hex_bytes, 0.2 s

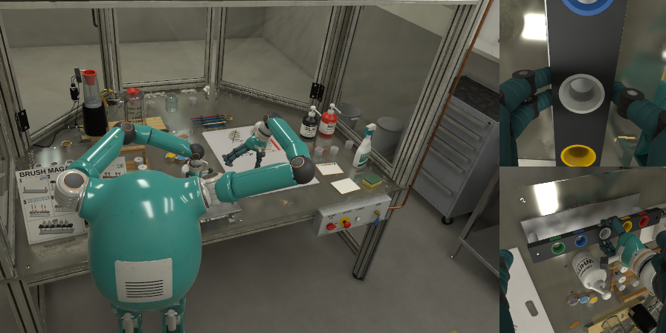R 76 991 1392, -41 91 -2, -85 -39 -34, 126, tips 0 -75 146, 12 74 147, -12 74 147. L -120 1219 1441, 0 100 1, 42 0 -91, 43, tips 0 30 145, 12 -31 146, -12 -31 146. Base. Camera 1334, 6 58 81, 99 -11 0

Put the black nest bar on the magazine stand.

800800800800800800000800800800800800800800800800803800837800827800C5F800800800800800800800800800800800800
